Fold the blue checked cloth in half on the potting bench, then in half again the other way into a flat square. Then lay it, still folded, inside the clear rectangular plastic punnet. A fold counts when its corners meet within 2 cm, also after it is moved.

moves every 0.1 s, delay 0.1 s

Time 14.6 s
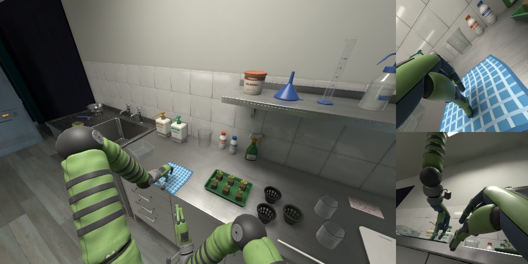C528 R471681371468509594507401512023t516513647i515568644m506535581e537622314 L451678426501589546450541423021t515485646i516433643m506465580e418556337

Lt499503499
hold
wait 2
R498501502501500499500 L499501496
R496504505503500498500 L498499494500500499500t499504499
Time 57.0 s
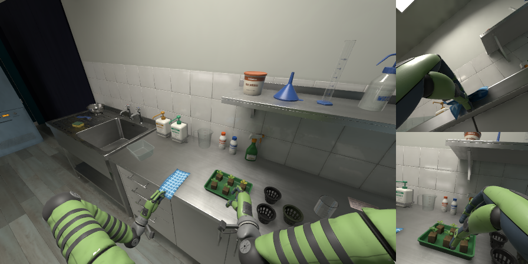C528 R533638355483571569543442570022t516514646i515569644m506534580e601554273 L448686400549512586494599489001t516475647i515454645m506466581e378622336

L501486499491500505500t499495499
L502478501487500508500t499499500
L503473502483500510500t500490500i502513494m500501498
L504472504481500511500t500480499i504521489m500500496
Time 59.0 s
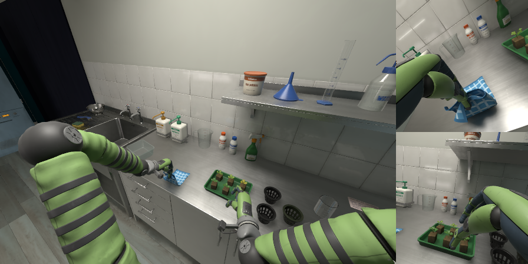C528 R533638355483571569543442570022t516514646i515569644m506534580e601554273 L458662416514596523452527416000t516471646i515456645m506464575e418546321

Lm500500496e496504500
hold
hold
Lm501500496
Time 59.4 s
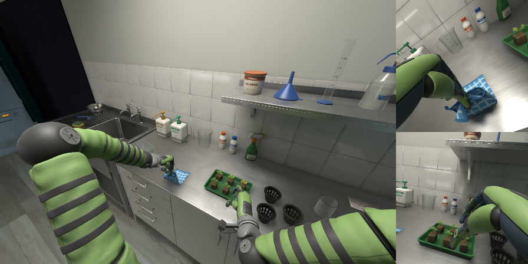C528 R533637355483571569543443570022t516514646i515569644m506534580e601554273 L458660418510598517452520414000t516471646i515456645m506463574e417546321

hold
hold
Lm500500496
L501499498
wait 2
Lm500500496
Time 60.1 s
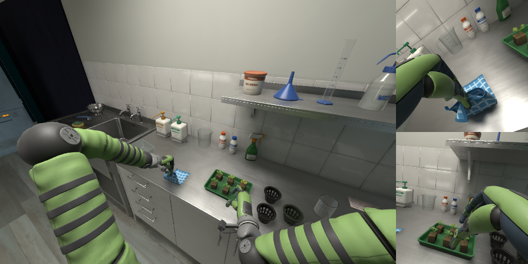C528 R533637355483571569543443570022t516514646i515569644m506534580e601554273 L458661418510598517452520414000t516471646i515456645m506463572e417546321

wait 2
L503501500498500501500
L503502503496500502500
L505503506496500503500
L504502508495500503500
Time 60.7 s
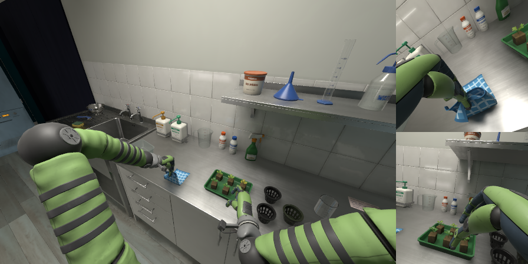C528 R533637355483571569543442570022t516514647i515569644m506534580e601554273 L458661418509598516452519414000t516471646i515456645m506463571e416547322

L505502507495500503500e525495514
L505503506494500503500e531493515
L505503506493500503500
L504502506494500503500
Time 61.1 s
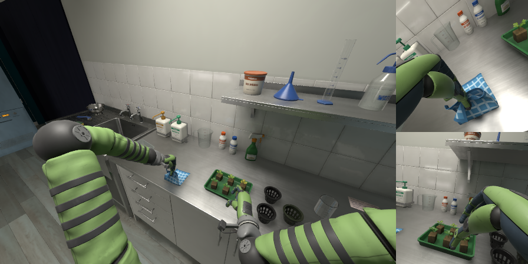C528 R533637355483571569543442570022t516514646i515569644m506534580e601554273 L460663420506599510451512413000t516471646i515456645m506463571e421547326

L503501506494500503500
L503501505495500504500
L504502505494500504500
L504502507494499504500
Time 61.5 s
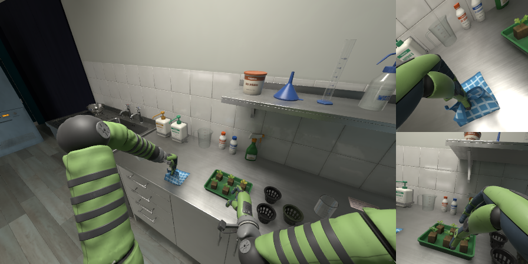C528 R533637355483571569543442570022t516514647i515569644m506534580e601554273 L461664422503600504451505413000t516471646i515456645m506463571e431545331

L507505511491500506500
L509509517487500508500
L512513521484500510500
L513515524484499510500e562525539
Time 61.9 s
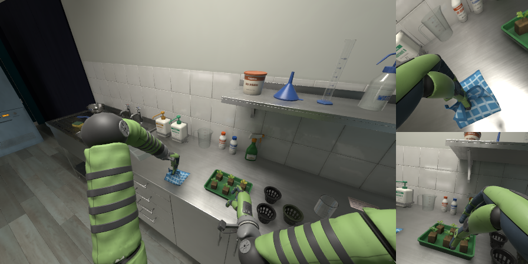C528 R533637355483571569543442570022t516514646i515569644m506534580e601554273 L463666426497600493451492413000t516471646i515456645m506462571e442547337

L513517523486499509500e559530537
L513519522488500508500e554533534
L512520519490500506500e547535531
L512520518492500505500e541535528
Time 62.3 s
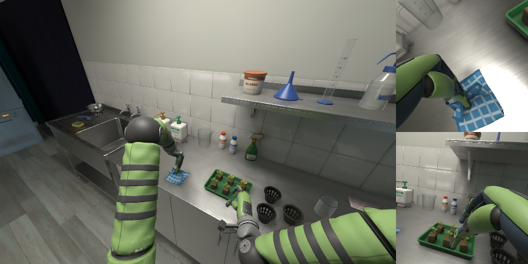C528 R533637355483571569543442570022t516514647i515569644m506534580e601554273 L466671432487596476453472416000t516471646i515456645m506462571e461555349

L509515513494500504500e531528520
L506508507e518518512
Le507508505
hold
